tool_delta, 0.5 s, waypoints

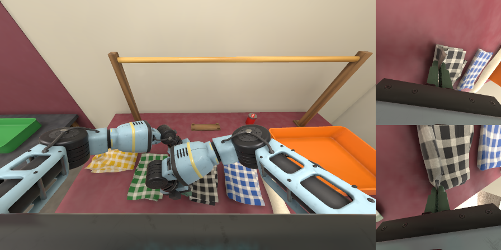R 1 591 177, 50 87 -2, 87 -50 -1, 3. L 10 589 351, 50 86 -2, 86 -51 -2, 4. Base. Head 0 45. Camera 1431, 0 70 71, 100 0 0

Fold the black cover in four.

R501478506500501500497 L501479506500500500502 B500500500
